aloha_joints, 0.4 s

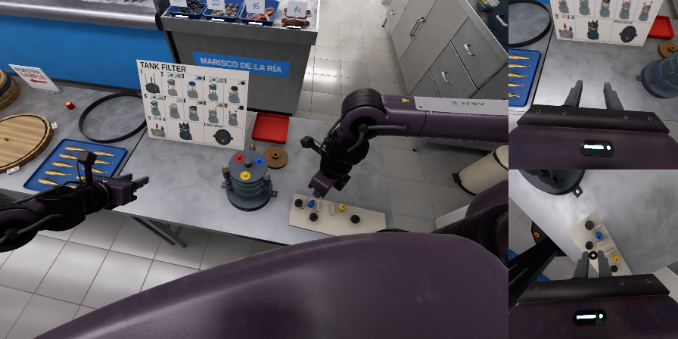R joints 89 75 -106 132 -77 -12 -66, 321 -280 161, 0 0 -100, 52 -86 0, 16. L joints 92 78 -122 124 -16 -21 -92, 496 216 187, 63 -33 -71, -47 -88 0, 40. Torso joints 877. Base. Head -17 58. Camera 120 -20 713, 50 -15 -85, -29 -96 0
[1.600, 1.360, -2.126, 2.157, -0.286, -0.364, -1.601, 0.36, 1.556, 1.317, -1.856, 2.296, -1.347, -0.207, -1.156, 0.15, 0.877, 0.000, 0.000, 0.000, -0.295, 1.018]

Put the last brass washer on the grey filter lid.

[1.597, 1.364, -2.120, 2.159, -0.287, -0.363, -1.602, 0.36, 1.803, 0.946, -1.966, 2.214, -1.326, -0.016, -1.186, 0.08, 0.877, 0.000, 0.000, 0.000, -0.295, 1.018]
